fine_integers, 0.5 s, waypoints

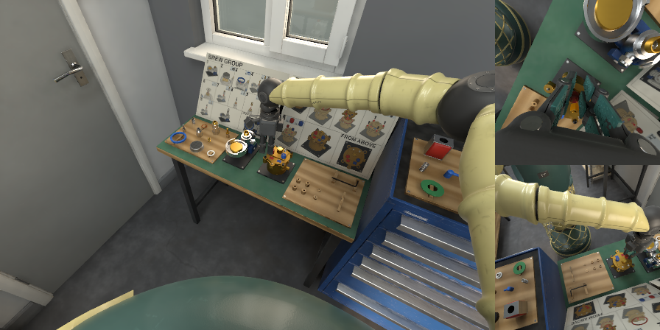R 733 275 853, -1 0 -100, 96 29 -1, 17. Camera 120 37 1473, 60 31 -74, 46 -89 0
73253,27468,85304,-18672,-25210,57,1667

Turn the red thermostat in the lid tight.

74416,27459,85285,-24929,-19110,42,989
